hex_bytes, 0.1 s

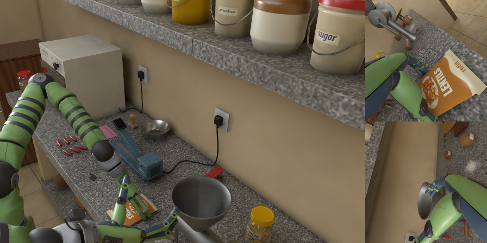R -59 544 567, 42 -7 90, 84 41 -36, 118, tips 15 -28 141, 23 110 144, 6 110 144. L -146 916 902, 28 94 18, -61 4 79, 118, tips 15 27 141, 23 -110 144, 6 -110 144. Camera 932, 2 51 86, 100 -3 0

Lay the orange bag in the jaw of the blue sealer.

8008008008008008000008008008008008008008008008008037FF80E800800800000800800800800800800800800800
